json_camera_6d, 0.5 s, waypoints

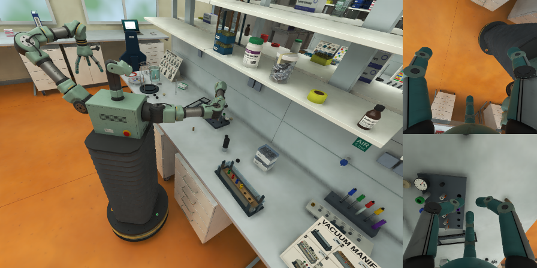R 121 -176 1531, -11 76 64, -98 4 -21, 26, tips 0 -21 146, 19 11 146, -18 10 147. L -757 -444 1232, -11 76 64, 99 14 0, 142, tips 0 82 147, 71 -41 147, -71 -41 147. Base. Camera 1903, 11 -76 -64
{"right": {"position": [0.121, -0.176, 1.531], "rotation": [0.186, 0.645, -0.741, -0.977, 0.040, -0.211], "gripper": 0.026, "thumb": [0.000, -0.021, 0.146], "index": [0.019, 0.011, 0.146], "middle": [-0.018, 0.010, 0.147]}, "left": {"position": [-0.757, -0.444, 1.232], "rotation": [0.084, -0.637, 0.766, 0.991, 0.136, 0.004], "gripper": 0.142, "thumb": [0.000, 0.082, 0.147], "index": [0.071, -0.041, 0.147], "middle": [-0.071, -0.041, 0.147]}, "base": [0.000, 0.000, 0.000]}

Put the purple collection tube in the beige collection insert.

{"right": {"position": [0.093, -0.203, 1.636], "rotation": [0.389, 0.627, -0.675, -0.915, 0.179, -0.360], "gripper": 0.026, "thumb": [0.000, -0.021, 0.146], "index": [0.018, 0.010, 0.146], "middle": [-0.018, 0.010, 0.146]}, "left": {"position": [-0.757, -0.444, 1.232], "rotation": [0.084, -0.637, 0.766, 0.991, 0.136, 0.004], "gripper": 0.142, "thumb": [0.000, 0.082, 0.147], "index": [0.071, -0.041, 0.147], "middle": [-0.071, -0.041, 0.147]}, "base": [0.000, 0.000, 0.000]}
